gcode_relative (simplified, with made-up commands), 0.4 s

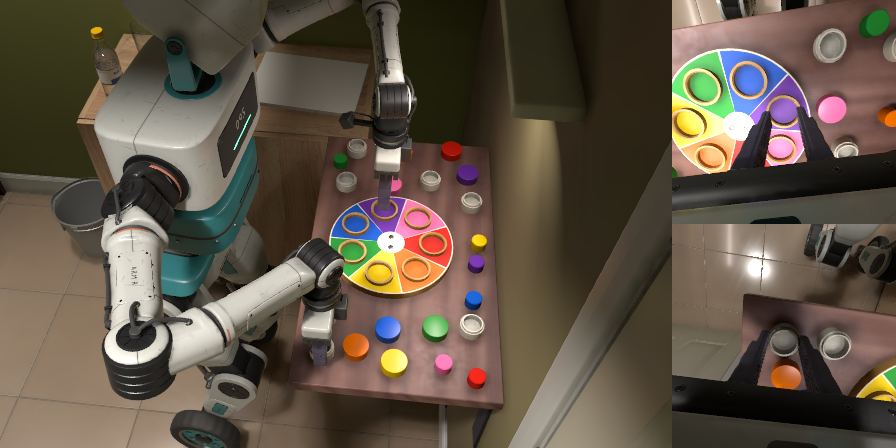R 367 -278 25, 0 0 -100, -11 99 0, 45. L 415 79 64, 0 0 -100, -13 99 0, 38. Base. Camera 527 -854 1094, -14 62 -77, 97 22 0

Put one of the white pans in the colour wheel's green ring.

T1 G91 G1 X1.6 Y35.5 Z43.4 A0.0 B0.0 C0.0 S35.2
T2 G91 G1 X-23.5 Y44.4 Z2.5 A0.0 B0.0 C2.1 S60.3
